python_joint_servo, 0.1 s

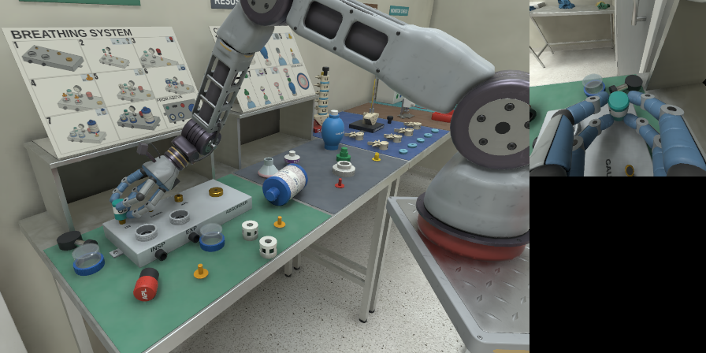R joints 31 60 90 90 53 -56, 915 -172 82, 66 54 -52, 65 -76 2, 24, tips 19 -18 146, 18 21 147, -18 16 146, -18 -14 145. Torso joints 508. Base. Camera 557 488 472, 4 -91 -42, -100 -4 0
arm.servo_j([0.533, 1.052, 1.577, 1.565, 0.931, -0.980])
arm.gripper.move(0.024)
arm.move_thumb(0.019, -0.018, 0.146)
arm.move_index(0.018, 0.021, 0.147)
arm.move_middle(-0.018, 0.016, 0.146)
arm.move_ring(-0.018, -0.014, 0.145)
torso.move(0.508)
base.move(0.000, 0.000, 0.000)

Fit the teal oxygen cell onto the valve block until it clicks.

arm.servo_j([0.534, 1.061, 1.576, 1.576, 0.937, -0.996])
arm.gripper.move(0.009)
arm.move_thumb(0.019, -0.011, 0.143)
arm.move_index(0.019, 0.008, 0.142)
arm.move_middle(-0.017, 0.011, 0.144)
arm.move_ring(-0.017, -0.007, 0.142)
